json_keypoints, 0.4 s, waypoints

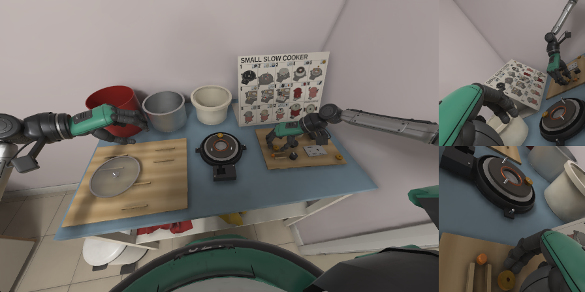R 439 -317 26, -1 0 -100, 51 86 0, 33, tips 15 23 125, 23 70 125, 6 70 126, -10 40 66, -21 39 59. L 426 175 197, 20 -55 -81, -27 77 -58, 46, tips 15 -16 125, 24 -77 125, 6 -77 125, -10 -40 66, -21 -39 60. Base. Head -9 48. Camera 103 -13 512, 61 -10 -79, -16 -99 1
{"right": {"points": [439.9, -316.9, 146.0, 426.0, -339.4, 26.1, 452.7, -294.1, 26.0], "thumb": [15.1, 22.8, 124.8], "index": [23.2, 70.3, 125.4], "middle": [6.5, 70.5, 125.8], "ring": [-9.6, 40.0, 66.2], "little": [-20.9, 38.6, 59.4]}, "left": {"points": [402.3, 240.1, 295.2, 417.5, 200.1, 178.3, 435.1, 149.2, 216.7], "thumb": [14.7, -16.2, 124.6], "index": [23.6, -77.5, 125.4], "middle": [5.9, -77.2, 125.1], "ring": [-9.7, -40.2, 66.0], "little": [-21.4, -39.4, 59.5]}, "base": [0.0, 0.0, 0.000], "head": [-0.158, 0.846]}

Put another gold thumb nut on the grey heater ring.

{"right": {"points": [439.1, -316.6, 146.0, 428.4, -335.0, 26.0, 450.2, -298.5, 26.0], "thumb": [15.0, 29.6, 123.9], "index": [23.2, 65.2, 125.4], "middle": [6.4, 66.4, 124.9], "ring": [-9.7, 40.4, 65.5], "little": [-21.1, 39.6, 58.4]}, "left": {"points": [402.7, 240.4, 294.9, 417.9, 200.4, 178.1, 435.5, 149.5, 216.4], "thumb": [14.6, -15.0, 124.6], "index": [23.6, -76.7, 125.4], "middle": [5.9, -76.4, 125.1], "ring": [-9.7, -40.2, 65.7], "little": [-21.2, -39.5, 59.6]}, "base": [-0.5, 0.0, 0.000]}
